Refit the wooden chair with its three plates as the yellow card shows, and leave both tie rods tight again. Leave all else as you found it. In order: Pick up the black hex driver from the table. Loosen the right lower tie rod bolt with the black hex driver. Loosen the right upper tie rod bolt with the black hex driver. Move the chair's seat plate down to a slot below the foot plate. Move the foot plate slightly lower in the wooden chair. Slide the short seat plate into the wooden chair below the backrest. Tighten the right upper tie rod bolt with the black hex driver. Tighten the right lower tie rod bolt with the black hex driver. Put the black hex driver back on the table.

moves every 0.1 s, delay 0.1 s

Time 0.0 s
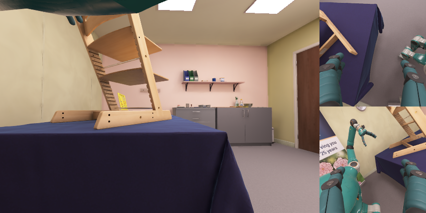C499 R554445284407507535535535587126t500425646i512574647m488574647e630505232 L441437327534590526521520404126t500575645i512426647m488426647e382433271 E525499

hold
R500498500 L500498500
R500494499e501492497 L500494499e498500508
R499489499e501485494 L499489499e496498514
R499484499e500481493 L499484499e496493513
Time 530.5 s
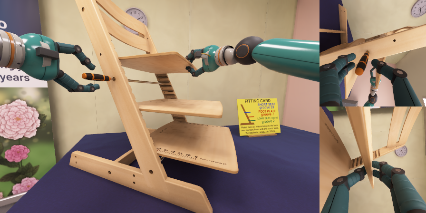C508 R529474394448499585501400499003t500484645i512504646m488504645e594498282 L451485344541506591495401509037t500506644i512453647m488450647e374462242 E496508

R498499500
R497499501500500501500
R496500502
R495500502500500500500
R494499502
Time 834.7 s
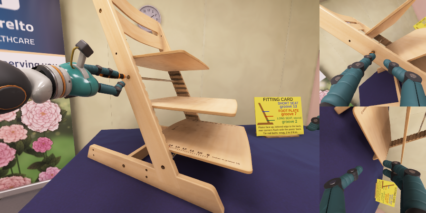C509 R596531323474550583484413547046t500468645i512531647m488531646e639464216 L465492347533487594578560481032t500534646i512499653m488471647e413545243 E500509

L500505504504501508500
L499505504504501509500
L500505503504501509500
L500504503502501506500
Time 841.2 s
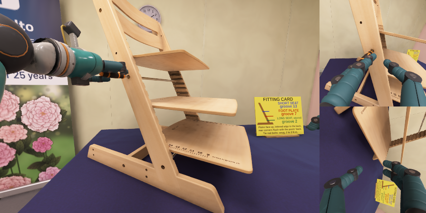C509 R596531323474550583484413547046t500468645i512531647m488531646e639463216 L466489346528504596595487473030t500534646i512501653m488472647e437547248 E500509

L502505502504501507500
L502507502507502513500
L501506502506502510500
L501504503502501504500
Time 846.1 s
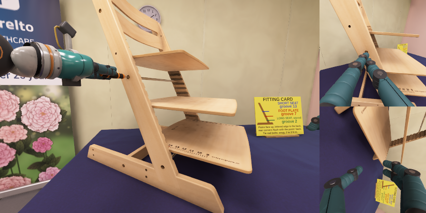C509 R596531323474550583484413547046t500468645i512531647m488531646e639464217 L467488345546501589589501454000t500488648i512483657m488459657e419544248 E500509

L496507506506499512500t500458465i500510498m500551492
L496506506505499509500i500510498m500553491
Lt500458463i500511498m500555490
L497504506499498502500i500511498m500560487
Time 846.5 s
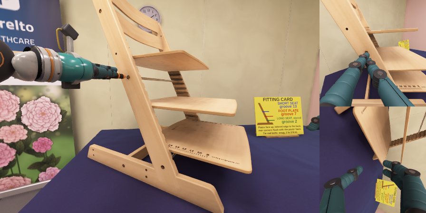C509 R596531323474550583484413547046t500468645i512531647m488531646e639464217 L467489345547499588588513454000t500489648i512484657m488460657e415543247 E500509

L497504506499498502500t500457462i500512497m500561487
Lt500456461i500513497m500559487
L497504506500498503500t500455459m500561485
L497505506503498508500i500511497
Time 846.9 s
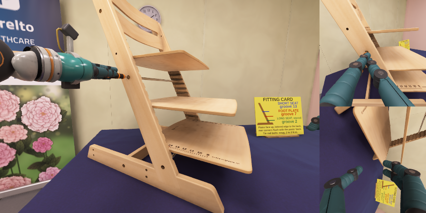C509 R596531323474550583484413547046t500468645i512531647m488531646e639464217 L467489345546500589588513454000t500490649i512487656m488462658e415543247 E500509

L497507507506499513500t500454458i500510498m500562484
L497506507505499511500i500511498
Lt500454457i500512497m500563483
Lt500454456i500511498m500563482
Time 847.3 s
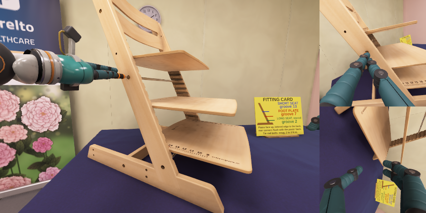C509 R596531323474550583484413547046t500468645i512531647m488531646e639464217 L467490346546499589586526456000t500490649i512486657m488462658e412542247 E500509

Lt500454455i500511498m500563483
L497503506500499503500i500509498m500564481
L497505506504499509500t500454453i500511497
L497506507507499513500t500454452m500564481
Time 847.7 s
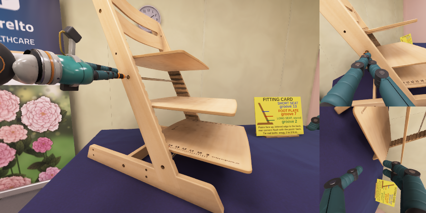C509 R596531323474550583484413547046t500468645i512531647m488531646e639464217 L467490346546500589585529456000t500490649i512488656m488463658e412542247 E500509

L497505507505499510500
Lt500455452i500508498
Lt500455451
Lt500455452i500507498
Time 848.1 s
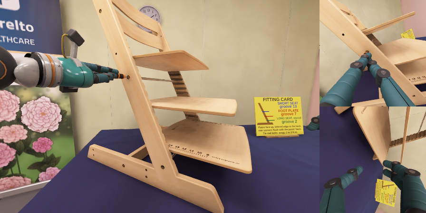C509 R596531323474550583484413547046t500468645i512531647m488531646e639464217 L467491346545499589582539459000t500490648i512489656m488463658e409541246 E500509

L497503506501500504500t500455450i500506498
L497504507504500509500t500456453i500506499
L497505507507500514500t500455452i500506498
L497505506505500511500t500454451
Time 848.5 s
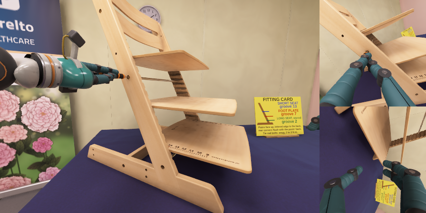C509 R596531323474550583484413547046t500468645i512531647m488531646e639464217 L466492346545498589580546460000t500490648i512488656m488463658e408541246 E500509

L497504506502500506500t500457455
Lt500456453
Lt500456454
L497503506500500503500t500456455
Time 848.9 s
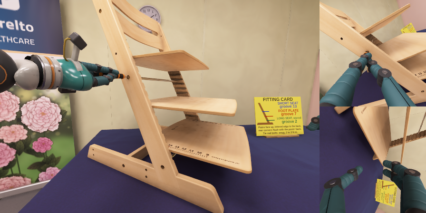C509 R596531323474550583484413547046t500468645i512531647m488531646e639464217 L466492346546498589576552462000t500490648i512490656m488463657e406539246 E500509

L497504506503500509500t500457456i500507498
L496505507506500514500t500457457
L496505507505499511500t500458458
L497504507502499505500t500458459i500508498
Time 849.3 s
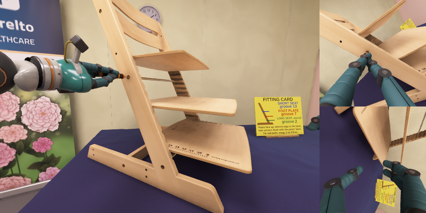C509 R596531323474550583484413547046t500468645i512531647m488531646e639464217 L466493346547498588570562465000t500490648i512489656m488463658e403538246 E500509

hold
Lt500459460i500509498
L497503507501499504500t500460461
L496504507504499510500t500460462i500510497
